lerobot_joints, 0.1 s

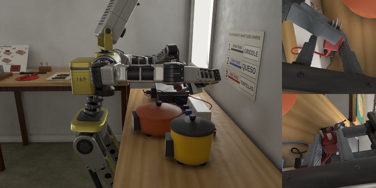R joints 94 21 -106 66 -15 86 -3, 420 6 178, -64 64 -43, -20 40 90, 27. L joints 75 33 -61 112 82 -86 -43, 429 30 181, 18 -44 -88, -85 38 -37, 44. Torso joints 412. Base. Camera 196 -1173 504, 2 96 -29, 100 -2 -1
{"right_j1.pos": 94.3, "right_j2.pos": 20.8, "right_j3.pos": -105.9, "right_j4.pos": 66.3, "right_j5.pos": -15.4, "right_j6.pos": 85.9, "right_j7.pos": -3.0, "right_grip.pos": 24, "left_j1.pos": 75.0, "left_j2.pos": 33.2, "left_j3.pos": -60.6, "left_j4.pos": 112.3, "left_j5.pos": 82.1, "left_j6.pos": -85.6, "left_j7.pos": -43.4, "left_grip.pos": 40, "t1.pos": 412.0, "forward.pos": 0.0, "left.pos": 0.0, "turn_left.pos": 0.0}

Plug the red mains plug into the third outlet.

{"right_j1.pos": 94.3, "right_j2.pos": 20.8, "right_j3.pos": -105.9, "right_j4.pos": 66.3, "right_j5.pos": -15.4, "right_j6.pos": 85.9, "right_j7.pos": -3.1, "right_grip.pos": 0, "left_j1.pos": 74.4, "left_j2.pos": 32.9, "left_j3.pos": -61.1, "left_j4.pos": 112.1, "left_j5.pos": 81.1, "left_j6.pos": -85.1, "left_j7.pos": -43.4, "left_grip.pos": 41, "t1.pos": 412.0, "forward.pos": -0.2, "left.pos": 0.0, "turn_left.pos": 0.0}
